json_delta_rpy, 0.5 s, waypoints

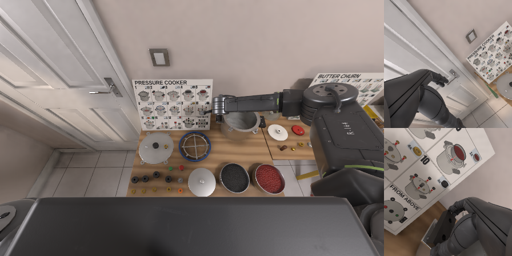R 560 -148 133, -2 -21 -98, 99 -11 0, 66, tips 13 0 105, 20 79 106, 5 79 105, -8 36 47, -18 35 43. L 304 443 543, 0 0 -100, -100 0 0, 81, tips 13 11 103, 20 -89 104, 5 -90 105, -9 -33 56, -18 -32 51. Base. Head 0 58. Camera 122 1 695, 53 0 -85, 0 -100 0

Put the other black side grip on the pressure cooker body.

{"right": {"position": {"x": -0.1, "y": -1.2, "z": -15.4}, "rotation": {"roll": -0.1, "pitch": 0.6, "yaw": -1.0}, "grip": 0.63, "thumb": {"thumb_x": 1.0, "thumb_y": 34.1, "thumb_z": -3.9}, "index": {"index_x": -0.9, "index_y": -18.3, "index_z": -0.1}, "middle": {"middle_x": 0.3, "middle_y": -18.4, "middle_z": -2.1}, "ring": {"ring_x": -0.1, "ring_y": -0.2, "ring_z": -0.3}, "little": {"little_x": 0.3, "little_y": 0.0, "little_z": 0.1}}, "left": {"rotation": {"roll": 0.1, "pitch": 0.0, "yaw": 0.0}, "thumb": {"thumb_x": 0.0, "thumb_y": -0.2, "thumb_z": 0.1}, "index": {"index_x": 0.1, "index_y": 0.0, "index_z": 0.0}, "middle": {"middle_x": 0.1, "middle_y": 0.0, "middle_z": 0.0}, "ring": {"ring_x": 0.0, "ring_y": 0.0, "ring_z": 0.5}, "little": {"little_x": 0.3, "little_y": 0.1, "little_z": 0.1}}, "base": {"forward": 0.0, "left": -0.1, "turn_left": 0.0}}
